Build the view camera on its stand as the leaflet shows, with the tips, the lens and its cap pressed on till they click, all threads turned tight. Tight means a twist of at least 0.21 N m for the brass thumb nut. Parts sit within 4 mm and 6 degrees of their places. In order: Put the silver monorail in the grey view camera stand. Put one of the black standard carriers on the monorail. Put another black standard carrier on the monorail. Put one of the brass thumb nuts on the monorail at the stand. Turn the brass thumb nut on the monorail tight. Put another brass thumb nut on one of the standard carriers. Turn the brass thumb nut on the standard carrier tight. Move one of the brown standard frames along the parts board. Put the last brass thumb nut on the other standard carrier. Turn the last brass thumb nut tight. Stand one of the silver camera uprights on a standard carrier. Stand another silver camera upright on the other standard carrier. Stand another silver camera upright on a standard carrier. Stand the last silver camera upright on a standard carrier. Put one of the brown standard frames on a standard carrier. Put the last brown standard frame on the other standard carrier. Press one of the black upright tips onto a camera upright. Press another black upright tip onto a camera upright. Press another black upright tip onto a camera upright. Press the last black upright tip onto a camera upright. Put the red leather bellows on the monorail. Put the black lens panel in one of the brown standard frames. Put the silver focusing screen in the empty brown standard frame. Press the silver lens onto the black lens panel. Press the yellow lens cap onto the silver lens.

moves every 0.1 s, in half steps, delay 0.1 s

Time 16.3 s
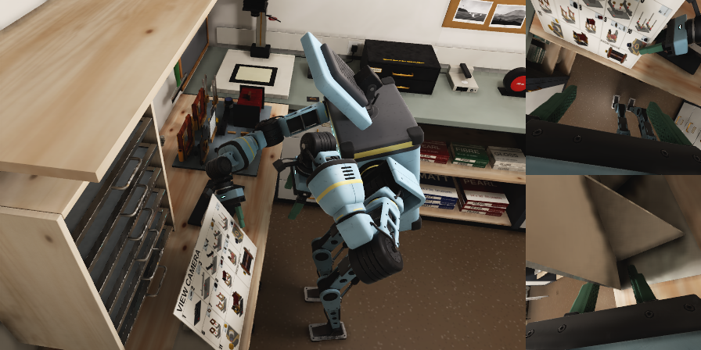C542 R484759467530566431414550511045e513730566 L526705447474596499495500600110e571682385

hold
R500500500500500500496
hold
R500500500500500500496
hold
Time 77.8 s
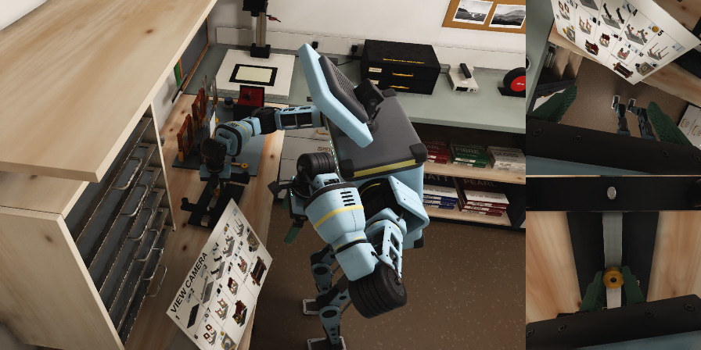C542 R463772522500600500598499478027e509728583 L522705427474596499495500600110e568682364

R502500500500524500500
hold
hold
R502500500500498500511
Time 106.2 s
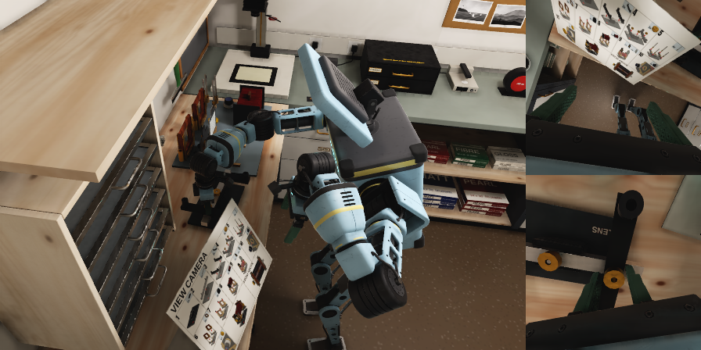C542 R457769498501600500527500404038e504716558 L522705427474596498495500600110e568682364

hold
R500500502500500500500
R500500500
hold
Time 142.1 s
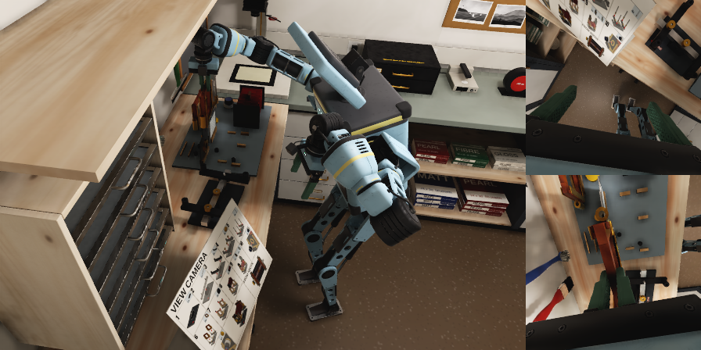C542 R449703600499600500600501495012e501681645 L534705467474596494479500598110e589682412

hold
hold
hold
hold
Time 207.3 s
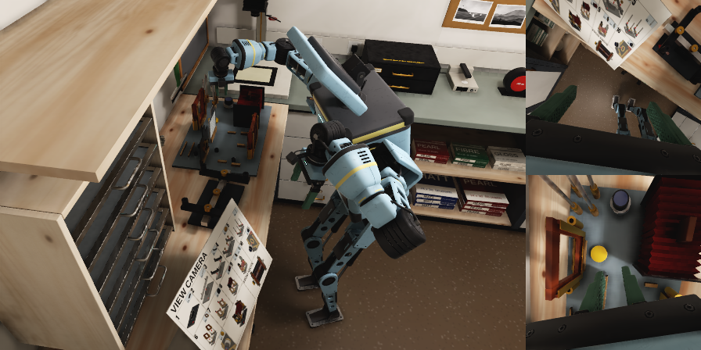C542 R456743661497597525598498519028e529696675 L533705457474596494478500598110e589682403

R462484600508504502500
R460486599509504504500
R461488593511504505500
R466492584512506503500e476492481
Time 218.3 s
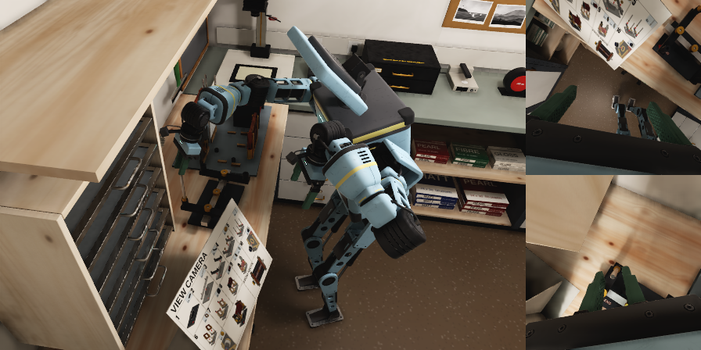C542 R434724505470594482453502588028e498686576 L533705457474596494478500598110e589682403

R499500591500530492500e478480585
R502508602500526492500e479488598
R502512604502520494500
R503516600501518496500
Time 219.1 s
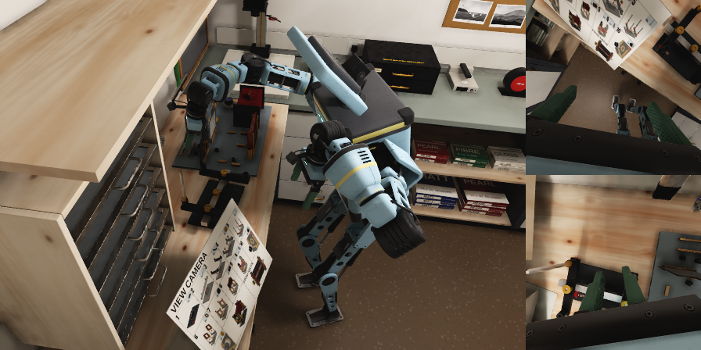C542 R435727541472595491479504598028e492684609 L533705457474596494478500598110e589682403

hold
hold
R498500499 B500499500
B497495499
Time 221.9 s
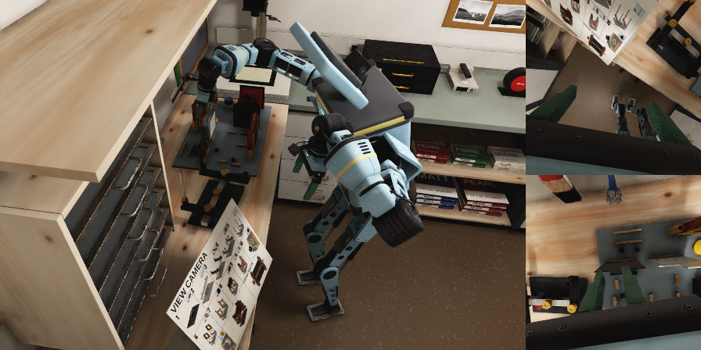C542 R439729595474596498504503600028e504686651 L535705466474596494479500598110e591682412

R504506606502518499500
R504506606500520498500
R504508608500522498500e537510550
R504508608502522499500e534508544
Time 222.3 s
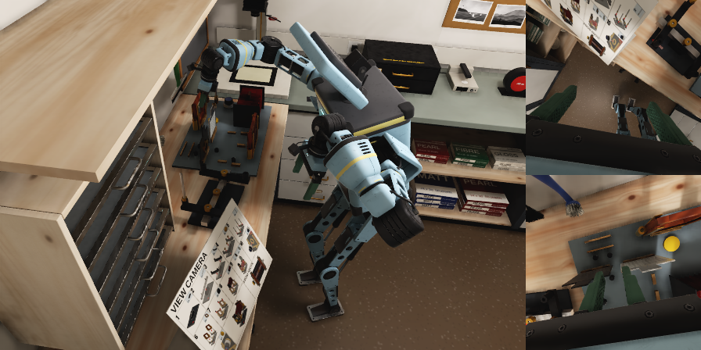C542 R440731622475597503521502598028e514690667 L535705466474596494479500598110e591682412

R502506606502520499500e533510539
R502506608502522499500e536510538
R504504608502524499500e533508533
R504506606502524499500
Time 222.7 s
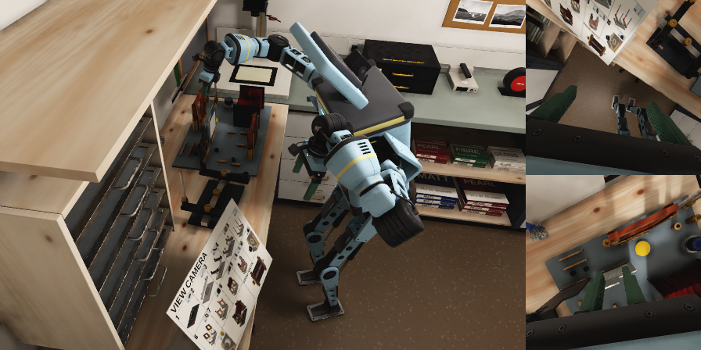C542 R441732646477597508537501593028e521692675 L535705466474596494479500598110e591682412

R504508608504526501500
R502508608504528501500
R504508606504530501500
R504508606503530503500
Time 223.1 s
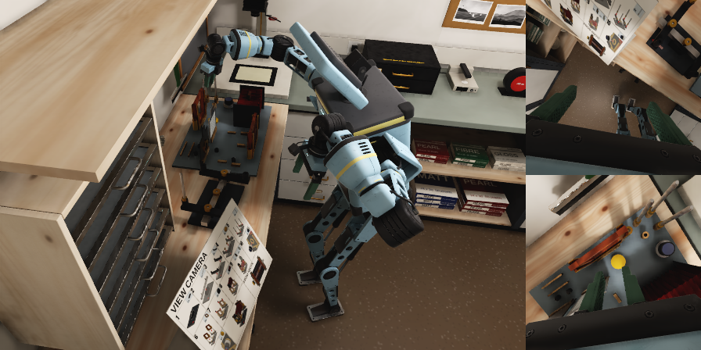C542 R442734670479597515556499583028e527695680 L535705466474596494479500598110e591682412

R505508604505532503500e516502512
R504508600505534503500e509498506
R502508591505536505500
R502510583505536505500
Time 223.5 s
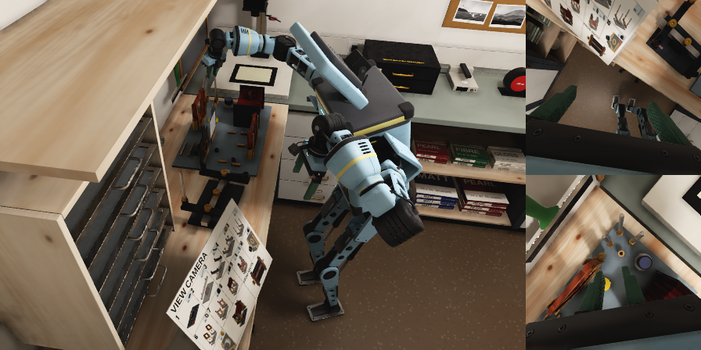C542 R443736691482596523575498566028e529695682 L535705466474596494479500598110e591682412

R502510573507534506500
R502510565507534506500
R502512556506532508500
R503514546506528508500
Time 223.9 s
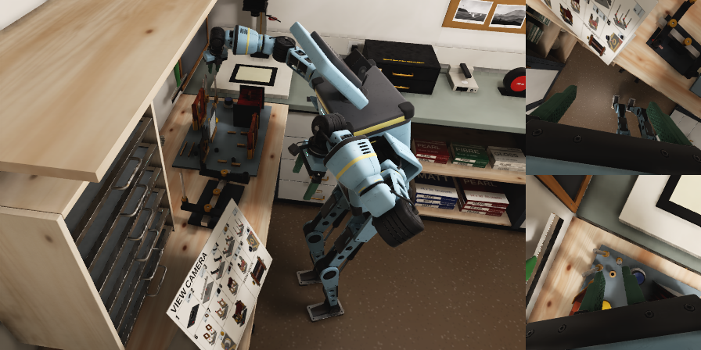C542 R444739706485594531589500545028e528697682 L535705466474596494479500598110e591682412

R501510527503518505500
R500504508
hold
hold
R500524500
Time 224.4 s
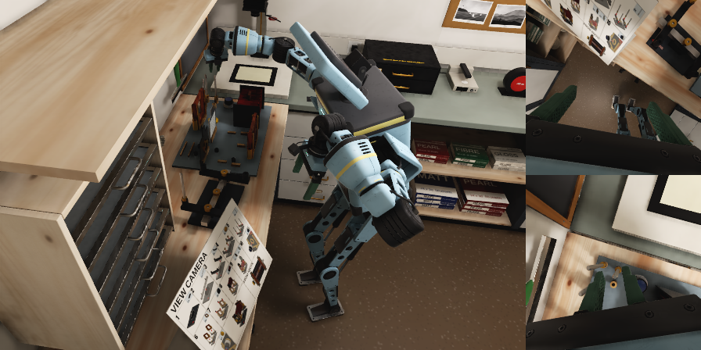C542 R444740709485593534593501537028e528697682 L535705466474596494479500598110e591682412

R500552500
R500568500
R500570498
R500564498e500508500
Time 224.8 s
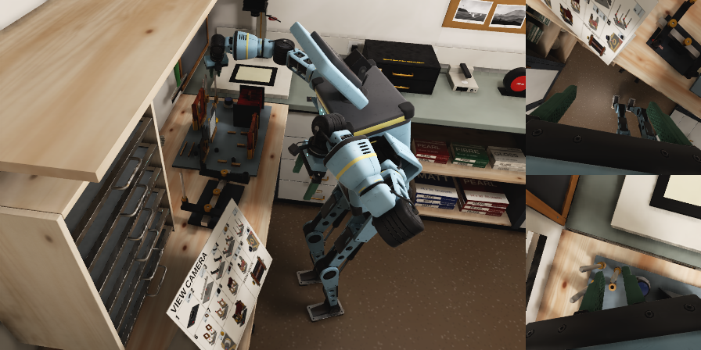C542 R444751710486593534593501537028e529701682 L535705466474596494479500598110e591682412

R500554500e494508499
R500542500
R500534500
R500516500
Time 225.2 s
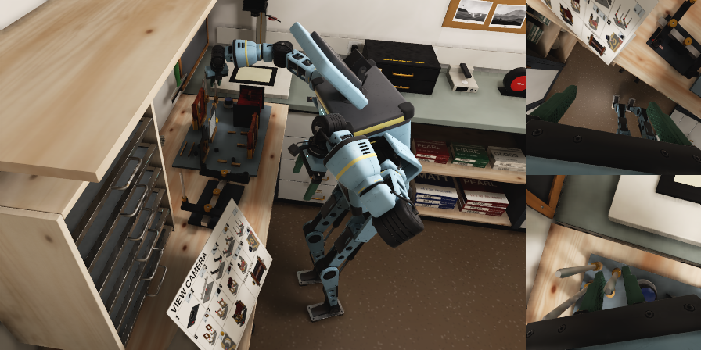C542 R444762709486593534593501537028e528703682 L535705466474596494479500598110e591682412

hold
hold
R500500500
R500500500500500500493
hold
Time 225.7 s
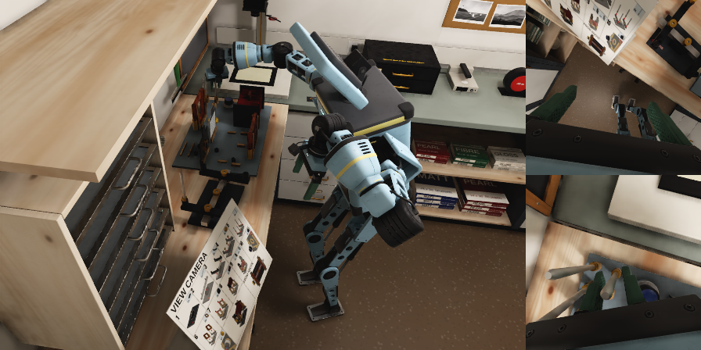C542 R444764709485593534593501537028e528703682 L535705466474596494479500598110e591682412

R500500500
R500500500500500500493
hold
R500500500500500500495
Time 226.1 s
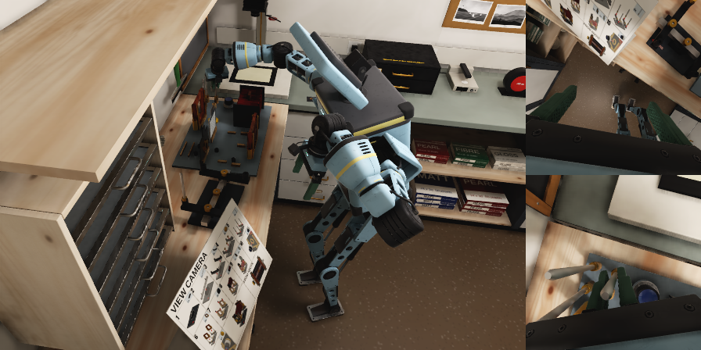C542 R444764709485593534593501537014e528703682 L535705466474596494479500598110e591682412

hold
R500500500500500500497
hold
hold
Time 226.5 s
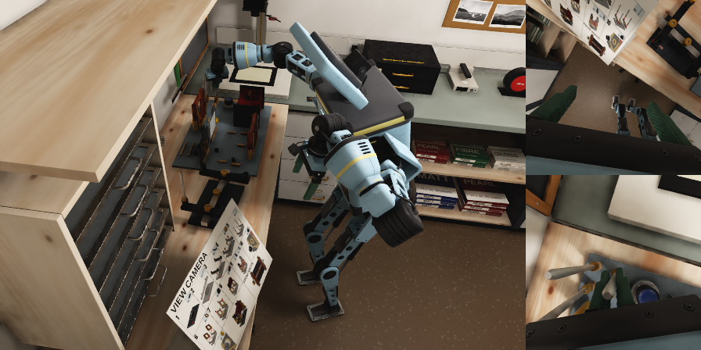C542 R444764709485593534593501537010e528703682 L535705466474596494479500598110e591682412

R500498500500500498497
R500482500
R500462500500500500500
R500442500
R500428500
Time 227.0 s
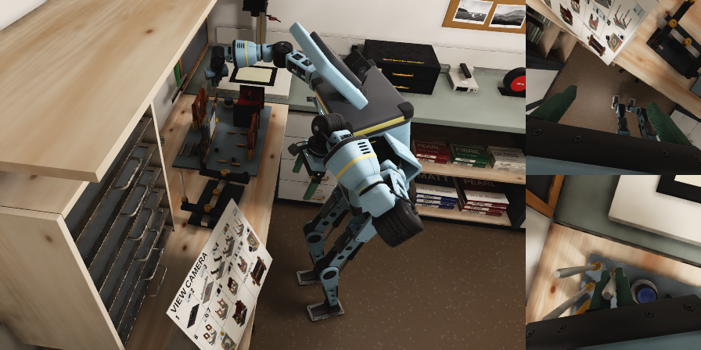C542 R444760709486593534593500537010e528703682 L535705466474596494479500598110e591682412

R500412500
R500400498
R500396492500496498500e494460490
R501402480499490496500
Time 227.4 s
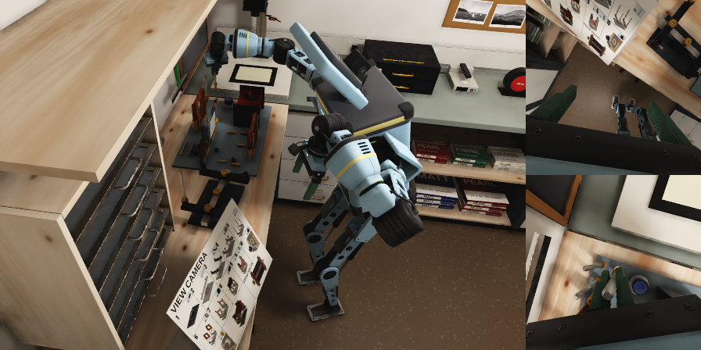C542 R444739709486593533592501538010e528695681 L535705466474596494479500598110e591682412

R500422451497474489500
R500444418494456482500
R502460400493446480500
R502470393493440480500
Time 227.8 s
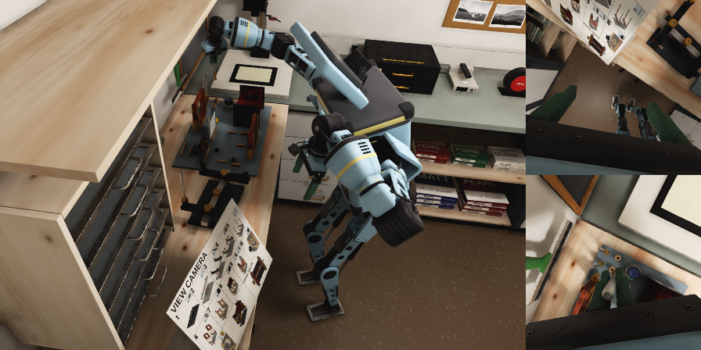C542 R444723696487595527580494560010e526690678 L535705466474596494479500598110e591682412

R502480393490438481500
R502484391490440483500e487486484
R502486391491444487500e487486484
R503486389490444489500e484490482
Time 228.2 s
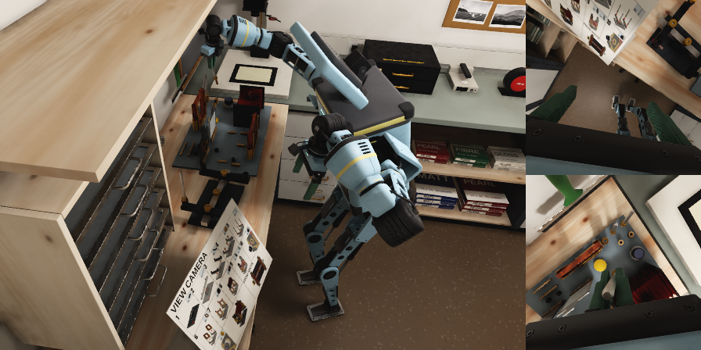C542 R445718672490598515544491589010e522687675 L535705466474596494479500598110e590682412

R502488391490446489500e477490476
R502492391490448491500e476486473
R500496391489450493500
R501494389491450496500
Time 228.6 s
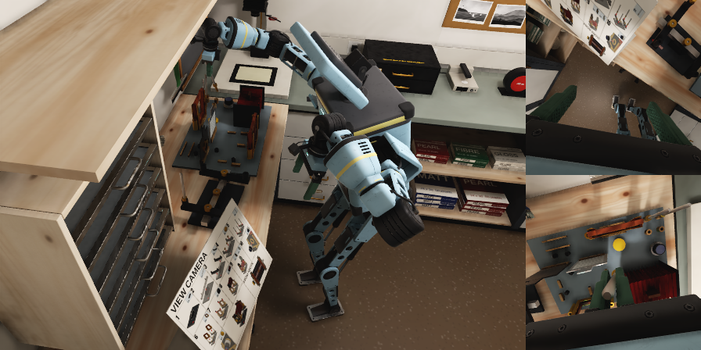C542 R445716648492600504504496600010e517685670 L535705466474596494479500598110e591682412

R503496389490450498500
R503496389488450497500
R502498391488450499500e472490462
R502498391489450501500
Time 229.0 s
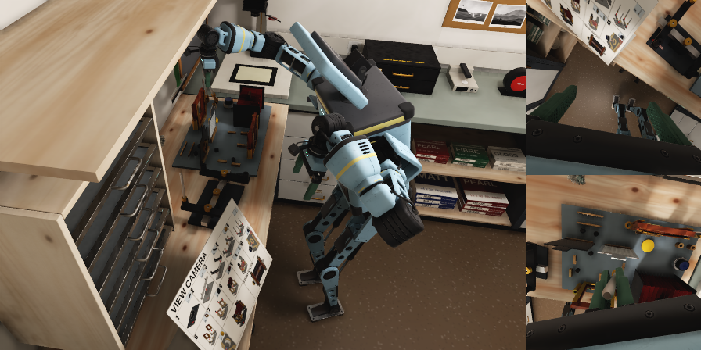C542 R445715624494600494466504594010e511684662 L535705466474596494479500598110e591682412

R502498391489450501500
R503500389489448503500
R503502389486448505500
R502504391486448505500e473502450
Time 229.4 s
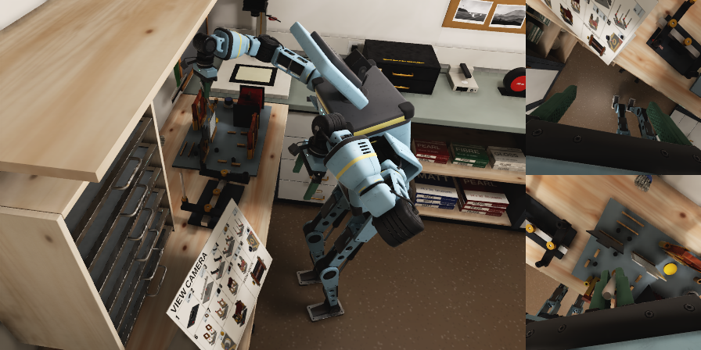C542 R446715599496599484432509573010e505685652 L535705466474596494479500598110e591682412

R500506391485444509500e472502446
R500506391485442511500e476506447
R502508391484442513500
R503512389484442515500
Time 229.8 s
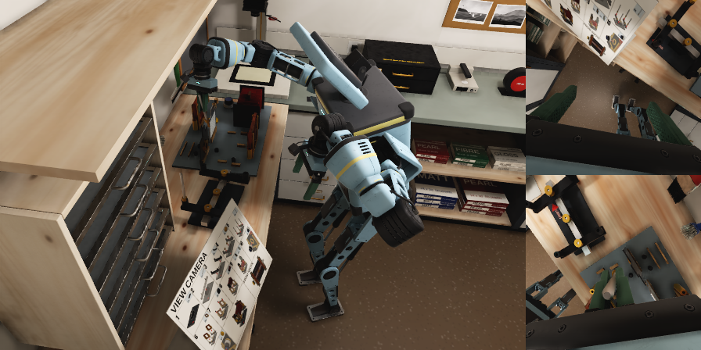C542 R446716578499597474410510542010e501685643 L535705466474596494479500598110e591682412

R502518391484446515500
R502528402486454513500
R502550435491472510500e489526470
R501570469497488505500e493530494
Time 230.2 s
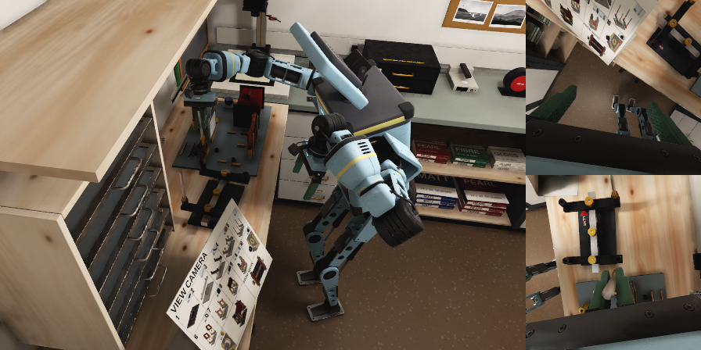C542 R447721553502593463400502499010e495691628 L535705466474596494479500598110e591682412

R500568492e497532505
R500554500e498528508
R500528502e500514508
R500512502e501504504
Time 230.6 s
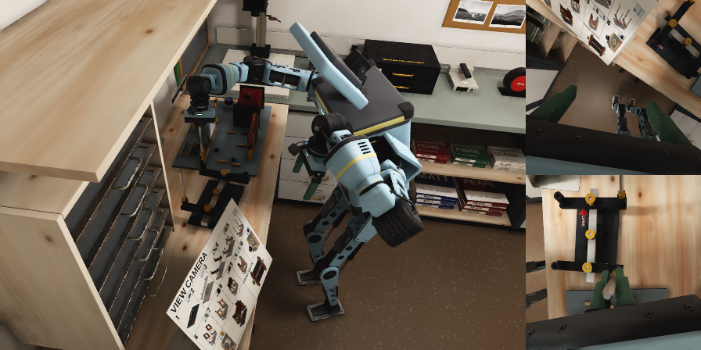C542 R447733551502592462400500497010e495696629 L535705466474596494479500598110e591682412

hold
hold
R500514500
R499524498
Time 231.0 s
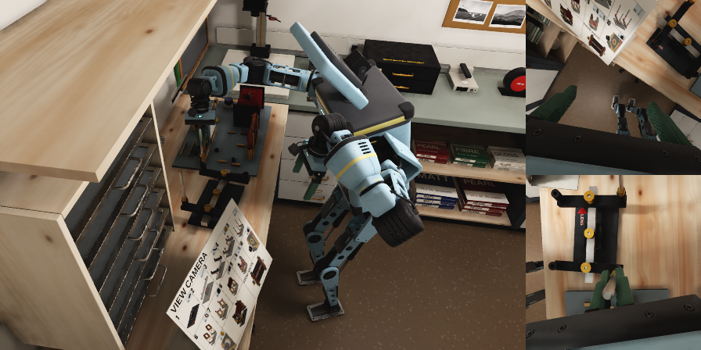C542 R446735551501592462400500497010e495697630 L535705466474596494479500598110e591682412

R500528498
R500522498
R500512500
hold
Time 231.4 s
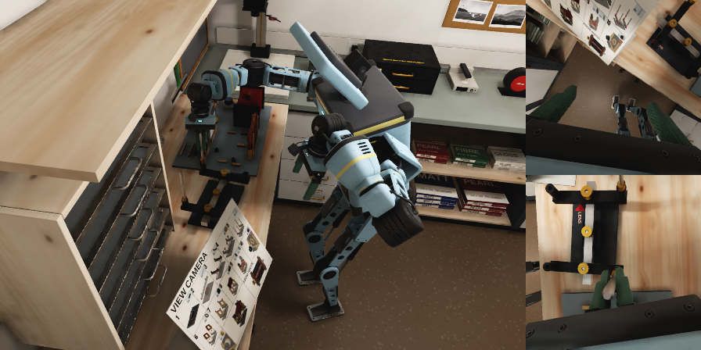C542 R446741550501593462400500497010e494700630 L535705466474596494479500598110e591682412

hold
hold
R502514500
R501528502
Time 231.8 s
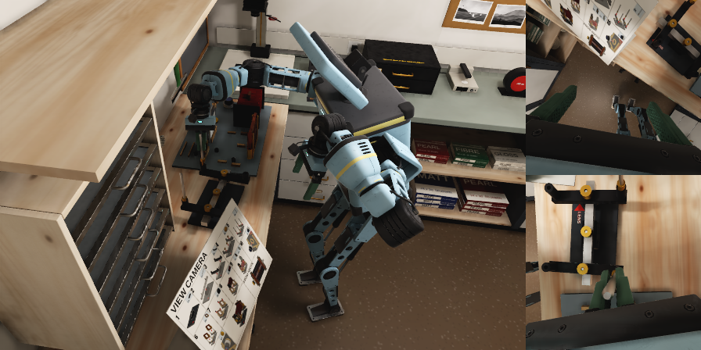C542 R446742550501592462400500497010e494700630 L535705466474596494479500598110e591682412

R500532502
R500524502500500498500
R502514500
R502504500
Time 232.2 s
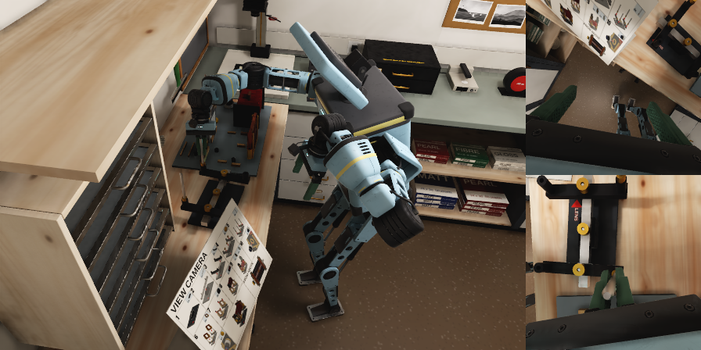C542 R446747550501592462400500497010e494703630 L535705466474596494479500598110e591682412

hold
hold
R502502500500500498519
hold
R500502500
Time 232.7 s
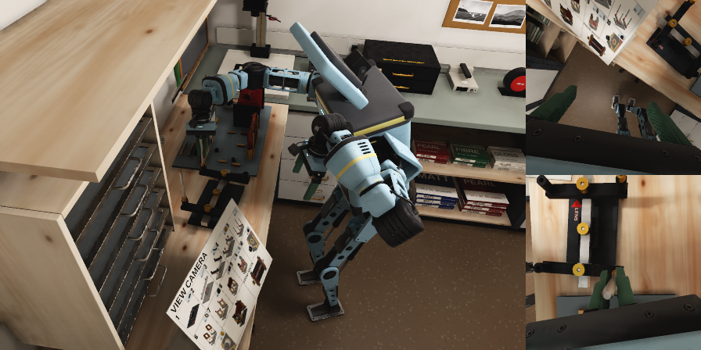C542 R446747551502592462400501497026e494703630 L535705466474596494479500598110e591682412

hold
R500488500
R500470500
R500450500
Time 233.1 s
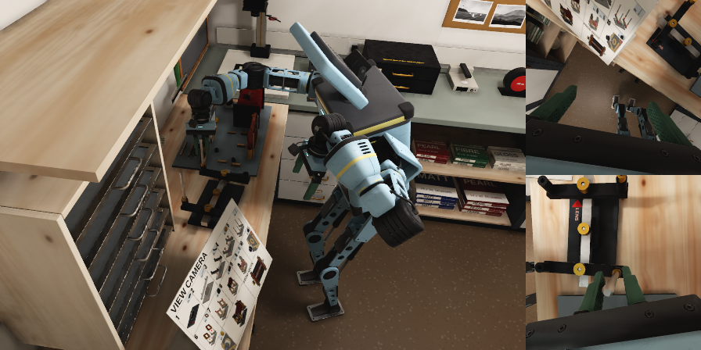C542 R446744551502592462400501497029e494702630 L535705466474596494479500598110e591682412

R500436500e501462494
R499422504502502500500
R499408512502506499500
R495420538505518495500
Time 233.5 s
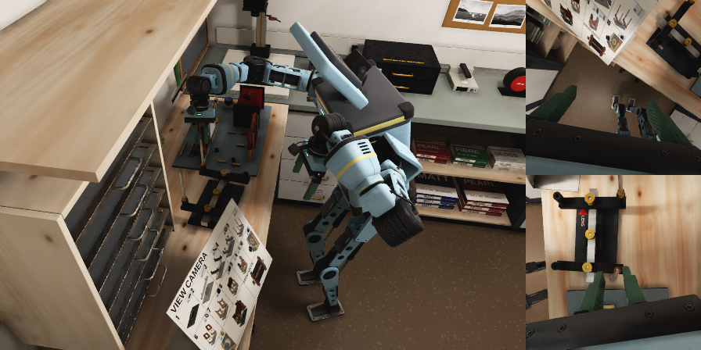C542 R446727552502593462400501499029e495693629 L535705466474596494479500598110e591682412

R491452576510536492500
R486478604513550491500e520476561
R486490612515554491500e523478564
R486492612514556493500e522486559
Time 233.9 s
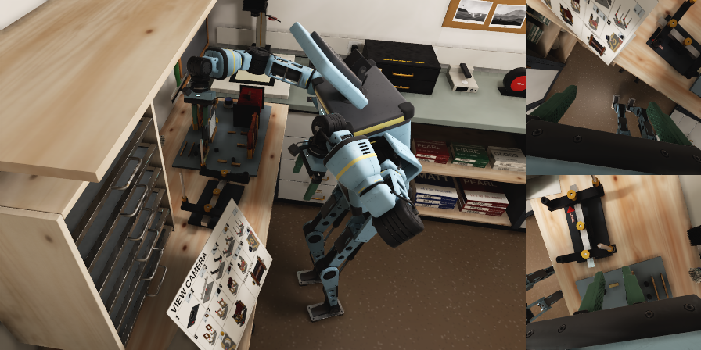C542 R444720572496596471406506533029e499687640 L535705466474596494479500598110e591682412

R486496612512554493500e525492558
R485496612512552495500e529494557
R486500612511548497500e528494552
R487504610509546498500
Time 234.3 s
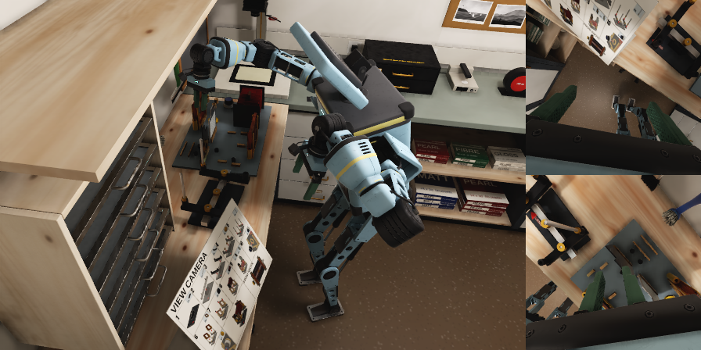C542 R441720596491598482426505567029e505686652 L535705466474596494479500598110e591682412

R486502612508546500500
R486504612508544502500
R486504612506544501500
R487506610505544503500e526500537
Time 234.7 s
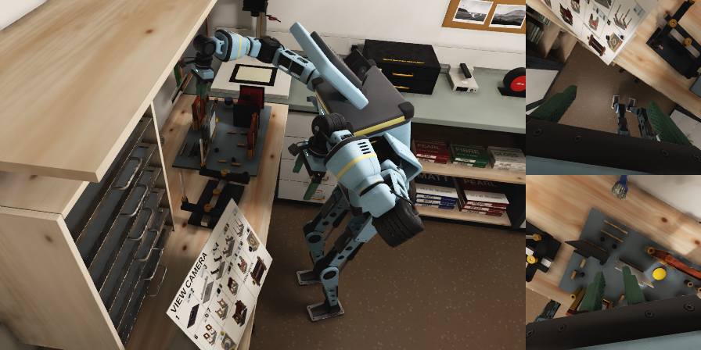C542 R438720621486599491453502588029e510688662 L535705466474596494479500598110e591682412

R487508610505544503500
R486508612505544505500
R487510610505544505500
R485512610504546507500
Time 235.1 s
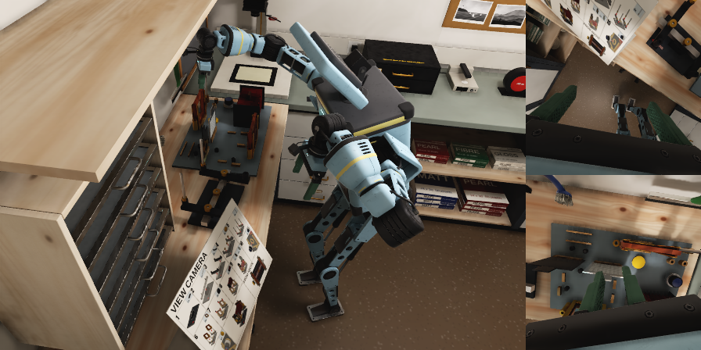C542 R436722645481598500485497599029e516689669 L535705466474596494479500598110e591682412

R487514610504548509500e521506524
R487516610503548511500e519504521
R487518610503550513500
R487524608503550513500
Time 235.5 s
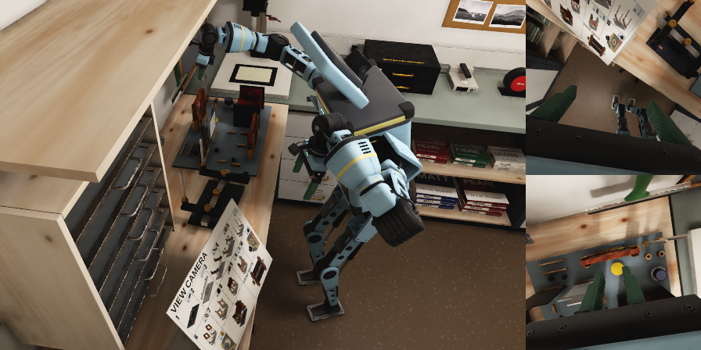C542 R433726670476596510523496597029e520691674 L535705466474596494479500598110e591682412

R485526608502550515500
R487532600500546515500
R490538590500538515500
R491542570500528510500
